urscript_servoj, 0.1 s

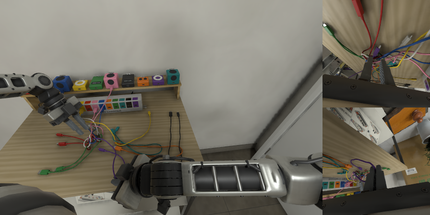R joints 66 -1 -105 108 43 -43 29, 210 220 73, -5 71 -70, -100 -7 0, 2. L joints 41 94 -70 88 127 -69 -105, 308 464 68, 1 -50 -86, 100 8 -4, 18. Torso joints 465. Base. Head 25 42. Camera 116 35 504, 67 31 -67, 42 -91 0
servoj([1.1581, -0.0210, -1.8304, 1.8893, 0.7426, -0.7482, 0.5129]) # right
rq_move(249) # right
servoj([0.7199, 1.6347, -1.2163, 1.5313, 2.2155, -1.1956, -1.8340]) # left
rq_move(212) # left
set_torso([0.465])
set_base([0.000, 0.000, 0.0000])
set_head([0.4350, 0.7344])

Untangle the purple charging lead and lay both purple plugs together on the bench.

rq_move(255) # right
servoj([0.7262, 1.5424, -1.2000, 1.4010, 2.1934, -1.3284, -2.0568]) # left
set_base([0.000, 0.000, -0.0001])
